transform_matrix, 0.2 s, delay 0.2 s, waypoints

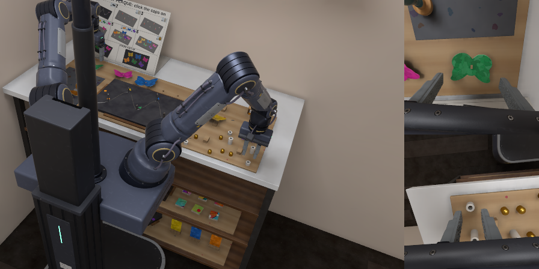R 311 -453 919, 0 0 -100, 1 100 0, 32. L 606 393 920, 0 0 -100, 14 99 0, 95. Base. Camera -795 -530 1905, 74 18 -65, 34 -93 13
right matrix: -1.000 0.007 0.000 0.311 0.007 1.000 0.003 -0.453 0.000 0.003 -1.000 0.919; gripper: 0.032
left matrix: -0.990 0.138 0.004 0.606 0.138 0.990 0.004 0.393 -0.003 0.005 -1.000 0.920; gripper: 0.095
base: 0.000 0.000 0.000

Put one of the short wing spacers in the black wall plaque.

right matrix: -1.000 0.006 0.000 0.310 0.006 1.000 0.003 -0.454 0.000 0.003 -1.000 0.884
left matrix: -0.990 0.138 0.004 0.607 0.138 0.990 0.004 0.393 -0.004 0.005 -1.000 0.920
